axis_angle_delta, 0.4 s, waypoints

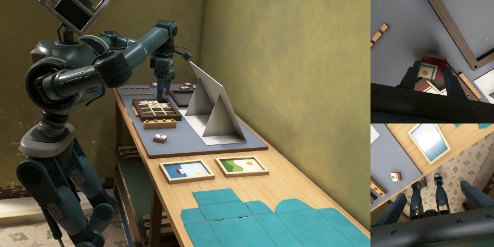R 398 -124 1175, 0 0 -100, 0 -100 0, 110. L 345 583 946, 0 1 -100, 84 -54 0, 47. Base. Camera 508 -1411 1590, -1 92 -38, 100 5 8

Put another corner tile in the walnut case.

right position: 0.0 0.0 0.0
left position: 0.2 -5.1 -0.1; rotation: -0.01 -0.01 1.00 42.8; gripper: 3.8
base: 0.0 0.0 0.0
